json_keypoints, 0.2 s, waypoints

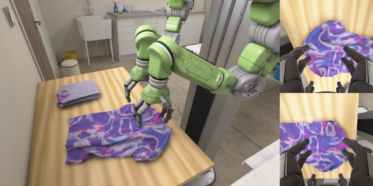R 307 -3 116, 9 0 -100, -100 3 -9, 90, tips 19 -53 147, 18 53 147, -18 53 147, -18 -53 147. L 312 148 116, 9 0 -100, 100 -3 9, 90, tips 18 53 146, 18 -53 147, -18 -53 147, -18 53 147. Base. Camera 493 528 518, -27 -78 -57, -95 32 1
{"right": {"points": [296.4, -3.2, 235.6, 362.0, -4.2, 121.2, 252.9, -1.4, 111.1], "thumb": [18.6, -52.9, 146.8], "index": [18.4, 52.7, 146.9], "middle": [-18.4, 52.8, 146.6], "ring": [-18.4, -52.7, 146.8]}, "left": {"points": [301.5, 148.8, 235.1, 366.5, 147.0, 120.3, 257.4, 149.9, 110.8], "thumb": [18.2, 52.8, 146.5], "index": [18.4, -52.8, 146.6], "middle": [-18.4, -52.7, 146.7], "ring": [-18.4, 52.8, 146.6]}, "base": [0.0, 0.0, 0.000]}

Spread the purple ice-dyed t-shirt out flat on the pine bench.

{"right": {"points": [292.6, -2.8, 228.2, 337.7, -9.3, 111.5, 267.0, 4.8, 105.8], "thumb": [18.5, -36.3, 146.8], "index": [18.4, 29.0, 146.9], "middle": [-18.4, 27.9, 146.6], "ring": [-18.4, -28.0, 146.8]}, "left": {"points": [340.4, 142.0, 232.9, 384.9, 146.8, 116.1, 314.9, 137.0, 110.5], "thumb": [18.2, 35.9, 146.5], "index": [18.4, -27.9, 146.6], "middle": [-18.4, -28.1, 146.7], "ring": [-18.4, 27.9, 146.6]}, "base": [-0.1, -0.6, 0.000]}
